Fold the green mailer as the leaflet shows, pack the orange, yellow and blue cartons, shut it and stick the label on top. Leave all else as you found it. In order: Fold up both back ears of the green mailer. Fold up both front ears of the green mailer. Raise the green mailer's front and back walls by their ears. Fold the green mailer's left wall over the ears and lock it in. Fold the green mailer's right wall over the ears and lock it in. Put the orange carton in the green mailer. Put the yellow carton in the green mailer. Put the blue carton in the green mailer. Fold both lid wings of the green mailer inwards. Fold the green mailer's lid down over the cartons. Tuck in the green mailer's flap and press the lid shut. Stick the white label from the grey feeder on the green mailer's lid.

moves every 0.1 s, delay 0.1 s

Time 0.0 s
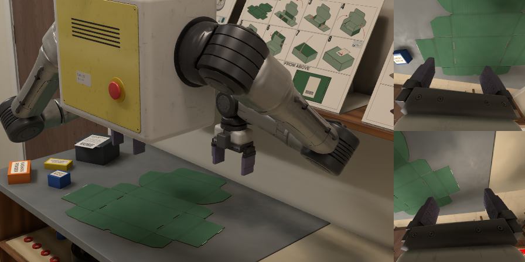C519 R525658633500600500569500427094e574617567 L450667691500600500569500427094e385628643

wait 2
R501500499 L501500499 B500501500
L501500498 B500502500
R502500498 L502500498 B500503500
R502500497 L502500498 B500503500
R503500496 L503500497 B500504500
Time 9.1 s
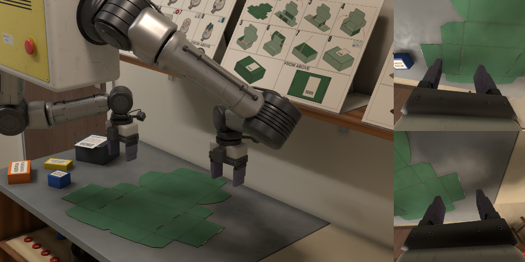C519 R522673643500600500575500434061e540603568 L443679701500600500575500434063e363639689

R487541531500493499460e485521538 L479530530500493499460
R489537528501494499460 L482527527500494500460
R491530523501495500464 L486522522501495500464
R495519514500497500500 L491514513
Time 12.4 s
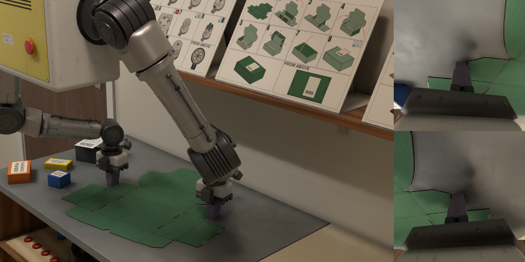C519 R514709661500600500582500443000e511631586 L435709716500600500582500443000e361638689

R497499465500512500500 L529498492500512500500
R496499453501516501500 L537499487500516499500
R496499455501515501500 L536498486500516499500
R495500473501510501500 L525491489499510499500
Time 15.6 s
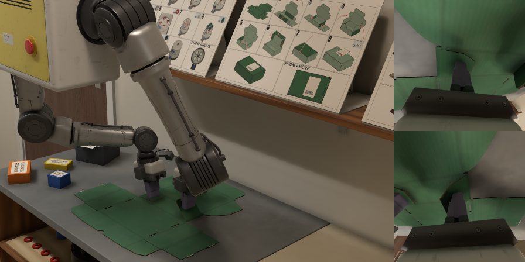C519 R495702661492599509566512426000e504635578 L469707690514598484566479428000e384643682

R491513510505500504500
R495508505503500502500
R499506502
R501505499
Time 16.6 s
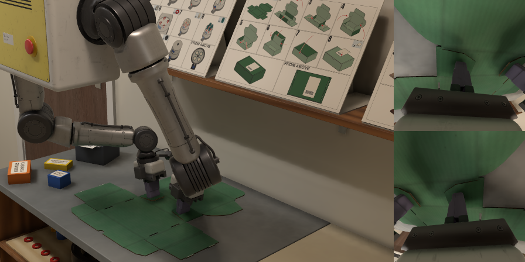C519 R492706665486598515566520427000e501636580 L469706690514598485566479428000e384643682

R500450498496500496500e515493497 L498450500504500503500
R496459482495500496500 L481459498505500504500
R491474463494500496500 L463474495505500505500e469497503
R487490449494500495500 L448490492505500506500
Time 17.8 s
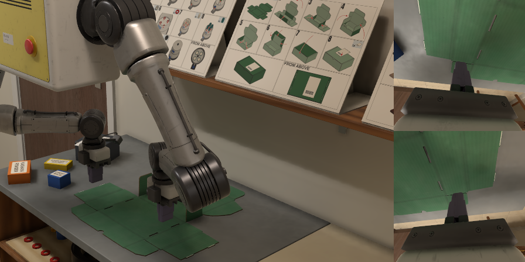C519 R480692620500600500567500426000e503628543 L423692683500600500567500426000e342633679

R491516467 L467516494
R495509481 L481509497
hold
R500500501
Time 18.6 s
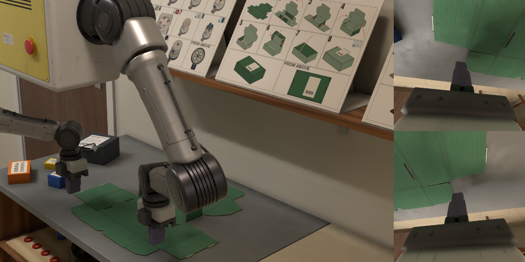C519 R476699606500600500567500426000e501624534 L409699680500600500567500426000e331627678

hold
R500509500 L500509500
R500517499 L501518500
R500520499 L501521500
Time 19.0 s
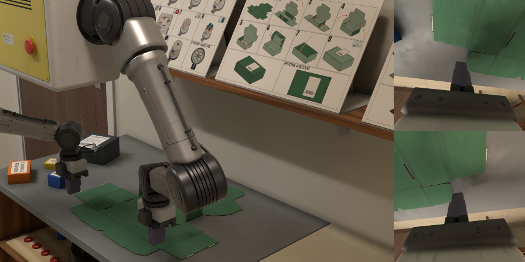C519 R476700606500600500567500426000e501624534 L409700680500600500567500426000e331627677

R500518499 L501519500
R499515500 L500515500
R498511502 L501511499
R496506505 L505505495
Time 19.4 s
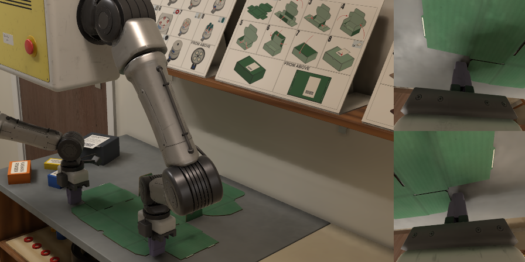C519 R476708606500600500567500426000e499626536 L409708680500600500567500426000e334629676

R493502508 L508500492
R495500506 L508492491
R497500503 L505483494
L507477491e497498501
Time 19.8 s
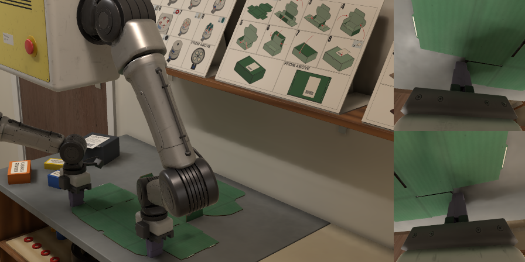C519 R474709608501600499567499426000e497628538 L411708678499600501567501426000e336630675

L509477488
L512481485
L515487482
L519491477
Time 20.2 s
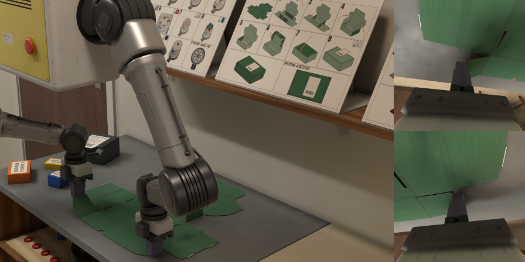C519 R474709608501600499567499426000e497628538 L413699676499600501567502426000e335630674

L524496472498500498500
L527507470496500496500
L523512475494500494500
L520519478491500492500
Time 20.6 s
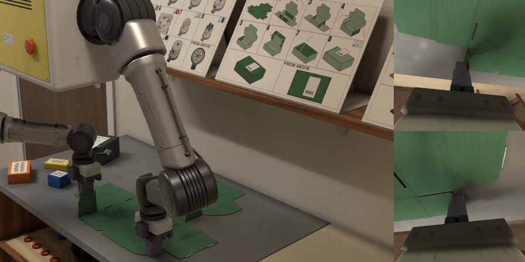C519 R474709608500600500567500426000e497628538 L422697666501600499567498426000e341634668

L517524481490500491500
L512519486492500493500
L508514491495500495500
R498500502 L505510495
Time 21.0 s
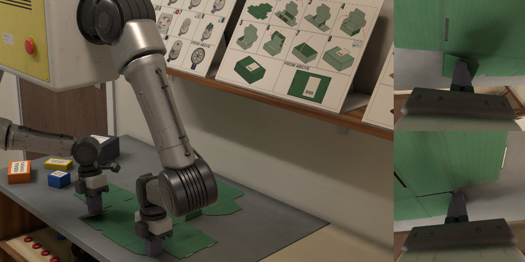C519 R474709608500600500567500426000e497628538 L429705658512598487566482427000e345636666

R497499504 L502509498
R496490505 L500507499
R495480506
R492475509e504499501
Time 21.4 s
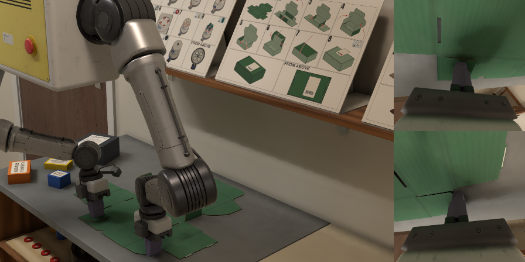C519 R474708609501600499567499426000e496628538 L430707657514598485566480427000e346636665

R490476512
R486480516
R483485519
R479492524
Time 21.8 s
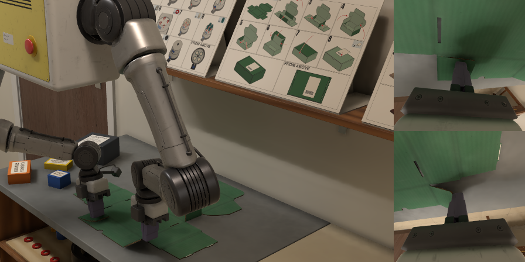C519 R471698612501600499567499426000e497628539 L430707657514598485566480427000e346636665

R475499528
R475507527503500503500
R477512525506500505500
R480519522509500508500
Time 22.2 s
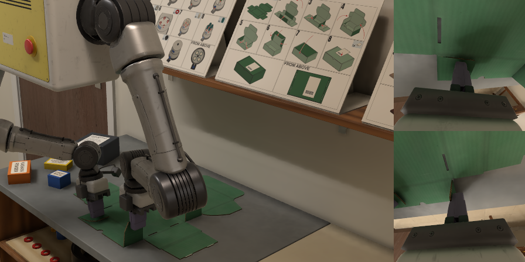C519 R462697622499600501567502426000e491634546 L430707657514598485566479427000e346636665

R483522518510500509500e495504508
R488519512508500507500
R492513509505500505500
R496508505
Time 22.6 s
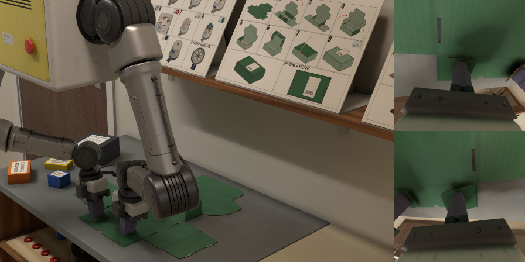C519 R454705630488598513566518427000e487636550 L430707657514598485566479427000e346636665

R500506501
R501505500
R501506500
R501507500
R501504500 L500504499
R501491500499500499500 L501491499
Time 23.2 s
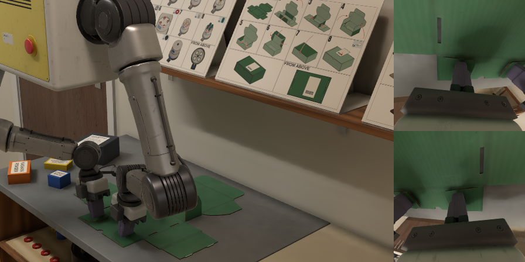C519 R453707631486598515565521427000e487637551 L430707657514598485566479427000e346636665

R501474500498500498500 L501475499502500501500
R500457501498500498500 L501461499503500502500
R501452502497500498540 L499458499503500503540
R510459507494499500500e512500512 L497464500504500501500
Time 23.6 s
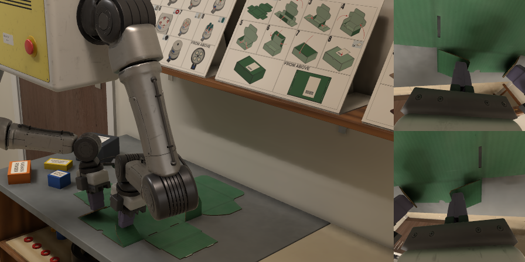C519 R453697631488598513566518427000e487637550 L430698657512598487566482427000e345636664

R521472513491499503500 L495474500506500499500
R533487521488499507500 L493484501508499496500e485493499
R540498524486499510500 L491491501510499493500
R543503526486499511500 L489498502512499491500
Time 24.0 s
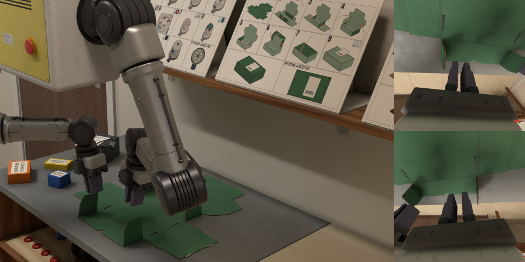C519 R461685636484599502566512426018e493637558 L429686657514599495566487426014e341634663

R544504525486499511500 L488501502514499490500
R543504525486498511500 L488503501514498489500
R543503526486498511500 L487503501514499489500
R543503526487499511500 L487503501514499489500
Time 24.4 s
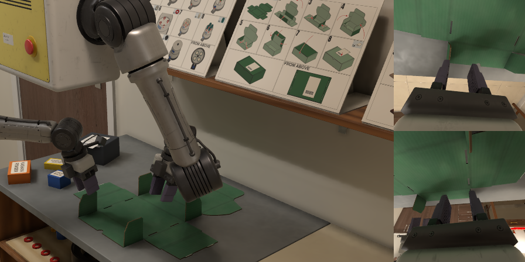C519 R479686647469593481566507425040e502636574 L424686657527595513566491425040e331628660

R543502526487499510500 L487503501514499489500
R542503525486499510500e519481555 L486503501514498489500
R541503525487499510500e520475558 L486503501514499489500
R536502521489499508500 L487503501514499489500
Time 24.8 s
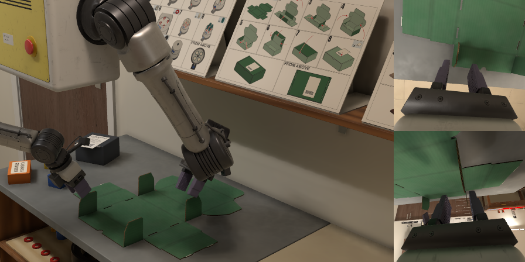C519 R496687658455581463566503425040e509631596 L418687658541585532566496425040e323621654

R527501515492499505500 L488502500513499489500
R513501507495500502500 L491501499508499493500
hold
R501501499500500500500
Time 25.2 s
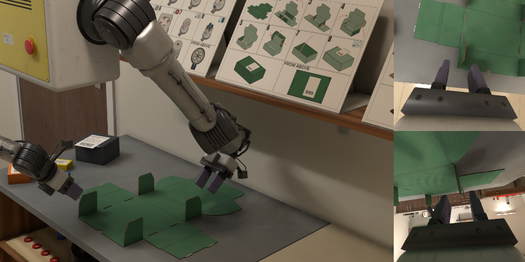C519 R507688664448572454567500426040e512623613 L414688658552572546567500426040e319616647

hold
hold
hold
hold
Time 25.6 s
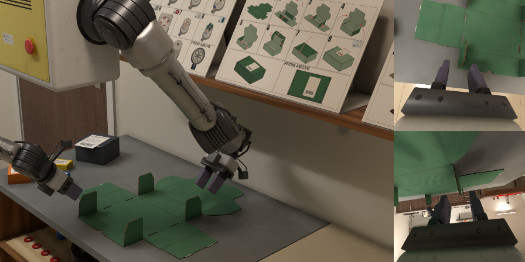C519 R508688664448572454567500426040e512623613 L414688658552572547567500426040e319616647

R490515491500500500480 L514515507500500500480e514515505
R480529481500500500476 L528529513500500500476e528527507
R474532476 L532531520e532529510
R476525479 L525525520
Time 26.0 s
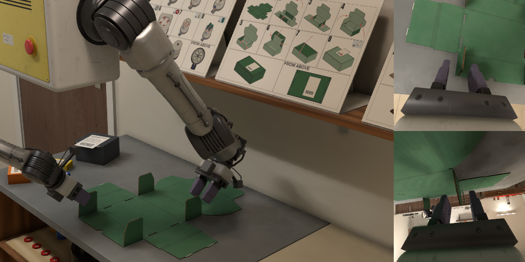C519 R502695659448572453567500426038e510626610 L421696661552572547567500426040e324621649

R481522486 L515522518
R489520493 L507519511
R496512498 L502512504
R498504500
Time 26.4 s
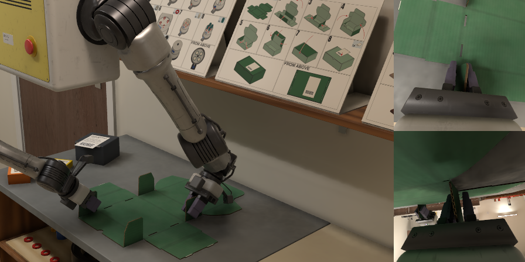C519 R496704654448572453567500426016e505630606 L427704667552572547567499426016e333628652

hold
R499502498500500500484 L500504502500500500484
hold
L500504502501500500500
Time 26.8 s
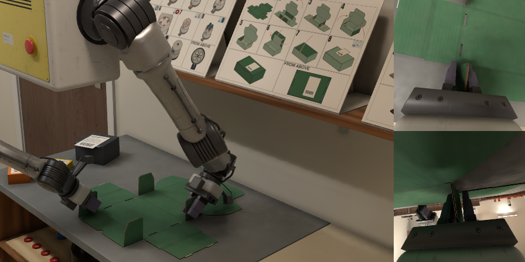C519 R496704655448572454567500426016e505630607 L427704667552572546567499426016e333628652

hold
hold
hold
R499501498500500499500 L502504501499499500500
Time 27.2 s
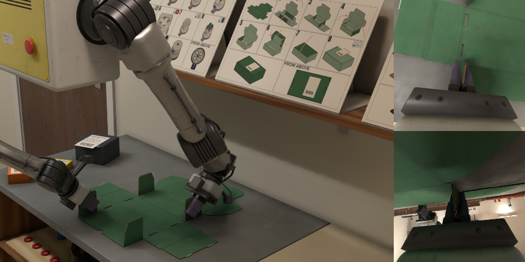C519 R496704655448572454567500426003e505630607 L426704667552572546567500426002e333628652

R498501497504500494500 L503504502495499505500
R497501496510500489500 L504503503490499511500
R497501496513499486500 L504504503487499515500
R496502495513499485500 L504504503486499515500e513510525
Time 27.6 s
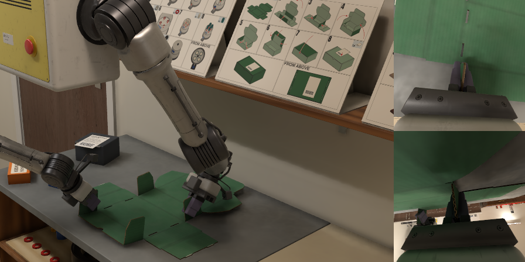C519 R495704654456581461567500426002e506631601 L427703668544581540567500426002e333629655

R496503496514499485500 L504505503486500515500
R497503496514500485500 L504505503486500515500
R497504496514500485500 L504506502487500515500
R497505496514500484500 L504506502487500514500
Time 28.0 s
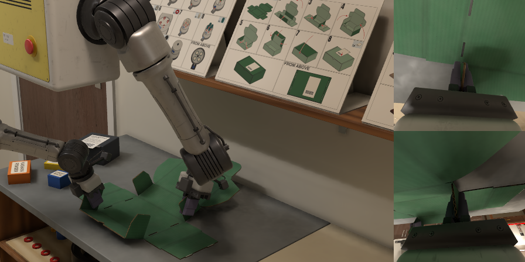C519 R494703653474594477567500426002e507633588 L428703669525594522567500426002e338632664

R497506496514499484500e500502475 L503507502487499514500
R497506496514499484500 L503507502486499515500
R498507497514499485500 L503507502486500515500
R498508497514500485500 L502508501487500515500
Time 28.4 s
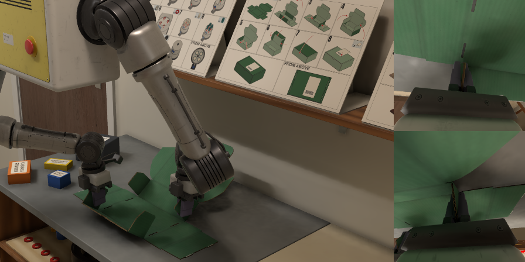C519 R493703652495600496567500426002e507633578 L429703670504600503567500426002e347637669

R498508497514500485500 L502508501487500514500
R499508498513500486526 L501508500488500513526
R500508499508500491500 L500508500492500509500
L499507499
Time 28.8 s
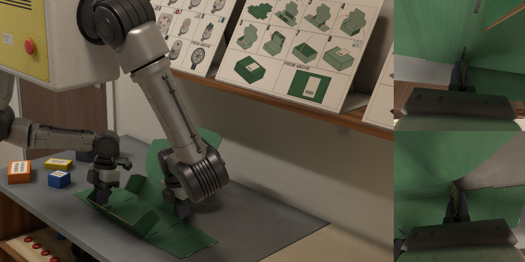C519 R492703651515598514567500426002e504635569 L430704671485598486567500426002e357640673

R501507499
hold
hold
hold
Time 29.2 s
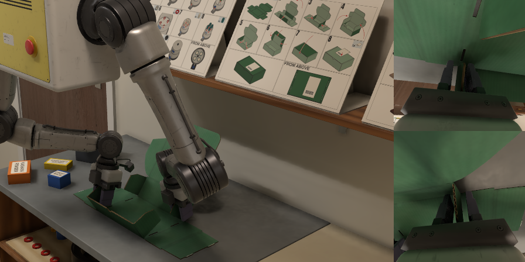C519 R492703652516598515567501426028e503635569 L431704671484598485567500426028e359641673

R501507497500500499500
R499507496499500500500 L497505498501500500500
R492509490495500504500 L504508504504500496500
R485511484491500509500 L511510511508500491500
R482513481490500511500 L515511515510500489500
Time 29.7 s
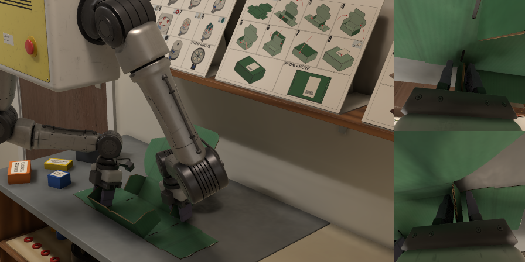C519 R491704651514598513567500426028e503635569 L432705672487598487567500426028e359641673

R482512481490500511500 L516510516510500490500
R484510484e497500498 L514510513506500494500
R487510486497500503488e497500497 L510509510
R490509489 L506508506501500499500
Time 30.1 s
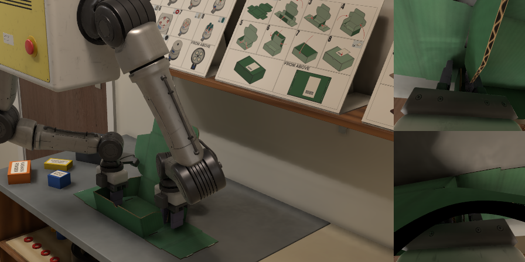C519 R484707644501600501567500426028e502635568 L439707679499600499567500426028e360641674

R494507493 L504506504
R497505496
hold
R499504498499501500483 L500504501
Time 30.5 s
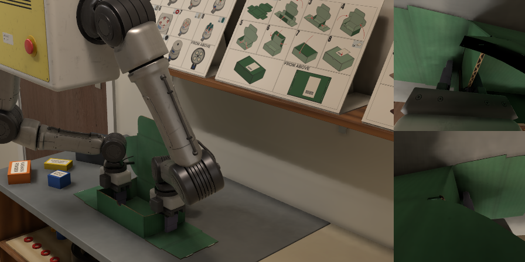C519 R481708642500600500568500426017e501635567 L441708680500600500567500426028e362641675

hold
hold
hold
L500501501
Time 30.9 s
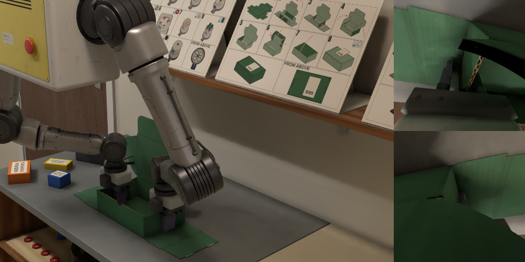C519 R481708642500600500567500425003e501636567 L441708680500600500567500426028e362641675

R500505498 L500487503
R500506498 L500470505500500500472
L498456506
L494453511e489495514
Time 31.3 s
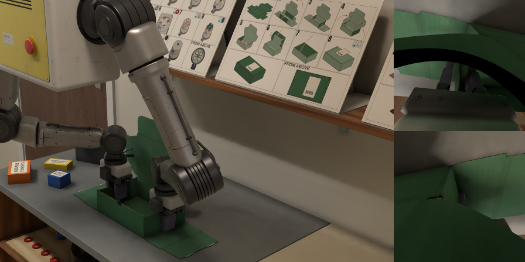C519 R481708642500600500567500426002e501636567 L441700682500600500567500426027e361641676

L482467522
L470484534
L463497540
L463503541
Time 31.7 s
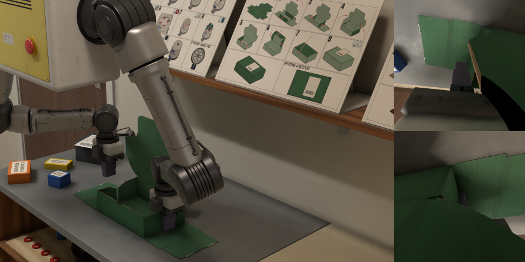C519 R481708642500600500567500426002e501636567 L433689692500600500567500426000e353637683

L464513539
L466520536
L472523530
L478521524
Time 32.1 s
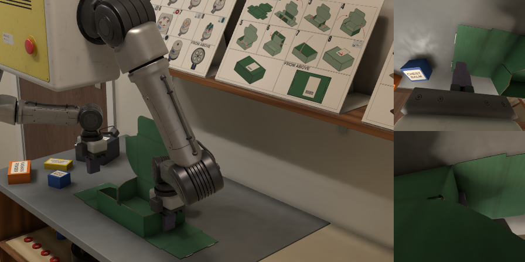C519 R481708642500600500567500426002e501636567 L419695708500600500567500426000e342630691

L487513514
hold
hold
hold
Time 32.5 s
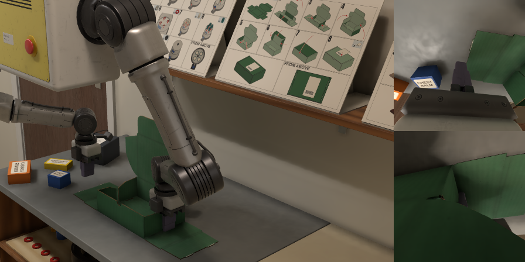C519 R481708642500600500567500426002e501636567 L414699713500600500567500426000e339628693

hold
L500510499
L501518499
L501522498
L501519498
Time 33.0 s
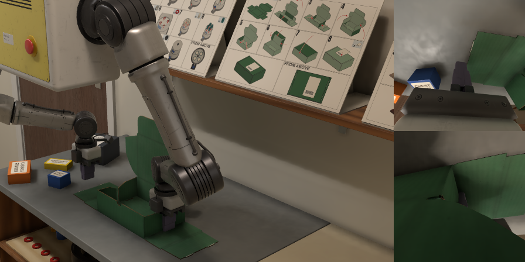C519 R481708642500600500567500426002e501636567 L414703713500600500567500426000e340629692

L501515498
L502510497
L505505494
L507500492499500499500
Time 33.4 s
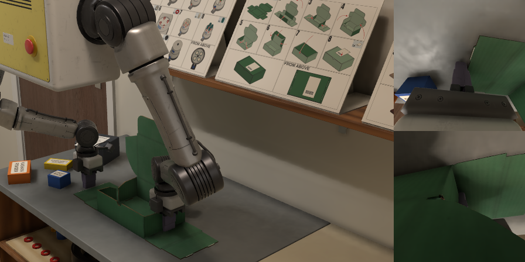C519 R481708642500600500567500426002e501636567 L415709712500600500567500426000e343631691

L507493492494500494500
L504484494489500490500
R499507498 L505481493486500487500
L507483491485500486500
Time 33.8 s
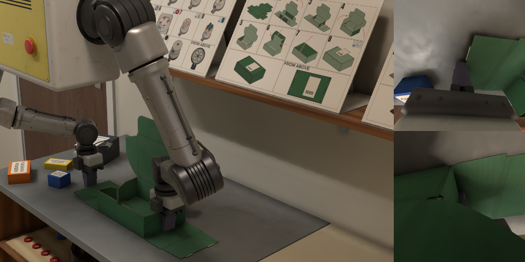C519 R481708642500600500567500426002e501635567 L417706710506600493567491426000e341630691

L509487489484500486500
L511489486484500486500
L514491483485500486500
L517494480485500486500
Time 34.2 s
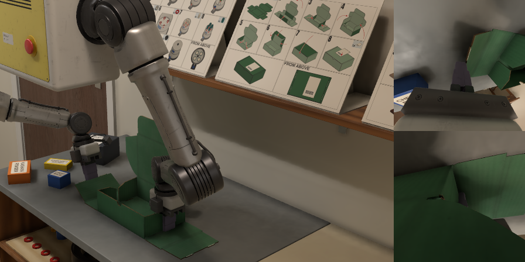C519 R481708642500600500567500426002e501635566 L419700708524593473563464431000e337626694

L516502481484500486500
L512507485485500487500
L510510488490500491500
L510510488496500496514
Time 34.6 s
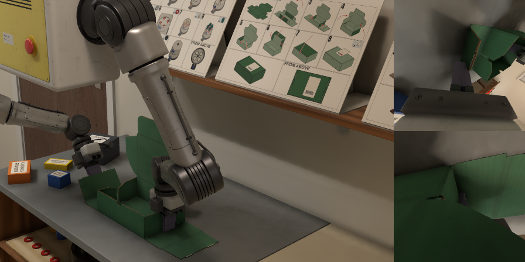C519 R481708642500600500567500426002e501635567 L424700702541579455554439441000e338628693

L509498489505499502500
L507483490513498507528
L509475487517498510500
L513475483517498510531
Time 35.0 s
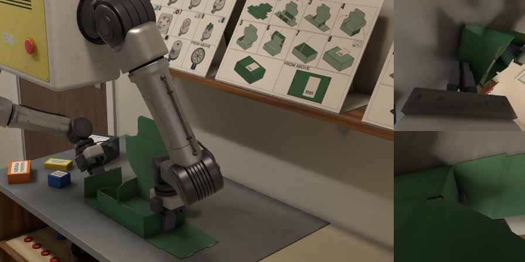C519 R481708642500600500567500426002e501636567 L428699698541582459555443439011e339629691

L517478479517498510500
L519482476517497509527
L520487476517498509500
L519491477516498508523
